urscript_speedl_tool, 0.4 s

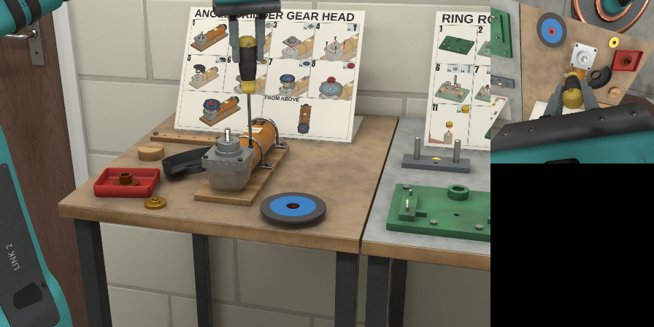R -4 274 1176, 0 100 0, -99 0 -17, 31. Camera 532, -1 38 93, 100 3 0

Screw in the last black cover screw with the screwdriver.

speedl(in_tool([0.000, -0.002, 0.000, 0.00, 0.00, 2.08]), a=5)
rq_move(205)
